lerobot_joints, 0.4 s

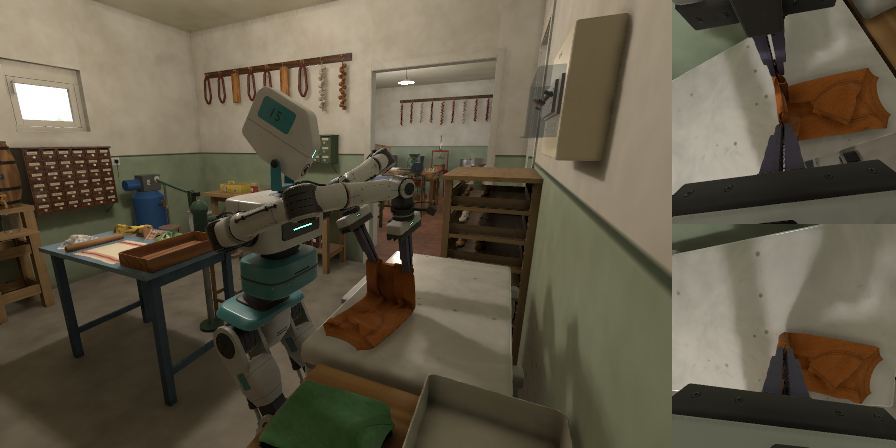R joints 113 3 -99 69 -64 81 71, 496 73 1009, 5 18 -98, -11 -98 -18, 5. L joints 130 24 -100 128 -80 85 91, 369 89 1013, 42 12 -90, -11 -98 -18, 4. Torso joints 303. Base. Camera 825 -854 1388, -52 82 -24, 84 53 -1
{"right_j1.pos": 112.9, "right_j2.pos": 2.6, "right_j3.pos": -98.7, "right_j4.pos": 68.6, "right_j5.pos": -64.3, "right_j6.pos": 81.1, "right_j7.pos": 71.2, "right_grip.pos": 4, "left_j1.pos": 130.5, "left_j2.pos": 24.3, "left_j3.pos": -100.1, "left_j4.pos": 128.1, "left_j5.pos": -79.6, "left_j6.pos": 85.3, "left_j7.pos": 91.1, "left_grip.pos": 3, "t1.pos": 303.2, "forward.pos": 0.0, "left.pos": 0.0, "turn_left.pos": 0.0}

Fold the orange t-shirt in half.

{"right_j1.pos": 112.9, "right_j2.pos": 1.8, "right_j3.pos": -98.5, "right_j4.pos": 67.9, "right_j5.pos": -64.2, "right_j6.pos": 81.3, "right_j7.pos": 70.9, "right_grip.pos": 5, "left_j1.pos": 130.6, "left_j2.pos": 24.7, "left_j3.pos": -100.2, "left_j4.pos": 128.4, "left_j5.pos": -79.6, "left_j6.pos": 85.5, "left_j7.pos": 91.4, "left_grip.pos": 5, "t1.pos": 303.2, "forward.pos": 0.0, "left.pos": 0.0, "turn_left.pos": 0.0}
